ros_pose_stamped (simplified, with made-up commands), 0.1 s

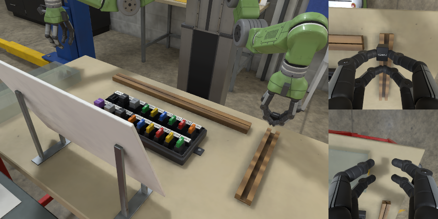R 414 -449 117, 0 0 -100, -99 -17 0, 32, tips 18 -24 146, 18 24 146, -18 24 146, -18 -24 146. L 381 435 92, 0 0 -100, 0 100 0, 14, tips 18 13 145, 18 -17 145, -18 -5 145, -18 4 145. Base. Camera 1042 455 530, -69 -42 -59, -54 84 4
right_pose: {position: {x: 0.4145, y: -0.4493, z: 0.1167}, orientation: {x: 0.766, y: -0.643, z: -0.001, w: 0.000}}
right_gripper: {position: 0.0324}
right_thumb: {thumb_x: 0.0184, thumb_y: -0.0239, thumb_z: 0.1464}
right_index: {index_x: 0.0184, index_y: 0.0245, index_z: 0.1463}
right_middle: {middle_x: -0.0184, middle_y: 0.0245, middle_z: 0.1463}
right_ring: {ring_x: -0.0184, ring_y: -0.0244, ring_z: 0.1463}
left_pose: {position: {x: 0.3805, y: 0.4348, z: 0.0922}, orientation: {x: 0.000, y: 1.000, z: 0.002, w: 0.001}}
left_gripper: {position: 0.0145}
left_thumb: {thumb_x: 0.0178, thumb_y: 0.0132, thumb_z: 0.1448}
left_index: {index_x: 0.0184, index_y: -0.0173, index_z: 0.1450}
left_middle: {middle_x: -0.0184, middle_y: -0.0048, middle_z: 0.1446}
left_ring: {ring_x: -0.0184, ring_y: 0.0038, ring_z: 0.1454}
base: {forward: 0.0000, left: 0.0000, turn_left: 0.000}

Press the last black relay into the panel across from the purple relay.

right_pose: {position: {x: 0.4145, y: -0.4495, z: 0.1166}, orientation: {x: 0.766, y: -0.643, z: -0.002, w: 0.000}}
right_gripper: {position: 0.0327}
right_thumb: {thumb_x: 0.0184, thumb_y: -0.0241, thumb_z: 0.1464}
right_index: {index_x: 0.0184, index_y: 0.0248, index_z: 0.1464}
right_middle: {middle_x: -0.0184, middle_y: 0.0248, middle_z: 0.1464}
right_ring: {ring_x: -0.0184, ring_y: -0.0247, ring_z: 0.1464}
left_pose: {position: {x: 0.3931, y: 0.3948, z: 0.1104}, orientation: {x: 0.000, y: 1.000, z: 0.000, w: 0.000}}
left_gripper: {position: 0.0000}
left_thumb: {thumb_x: 0.0188, thumb_y: -0.0242, thumb_z: 0.1178}
left_index: {index_x: 0.0184, index_y: 0.0345, index_z: 0.1035}
left_middle: {middle_x: -0.0184, middle_y: 0.0425, middle_z: 0.0979}
left_ring: {ring_x: -0.0184, ring_y: -0.0442, ring_z: 0.0964}
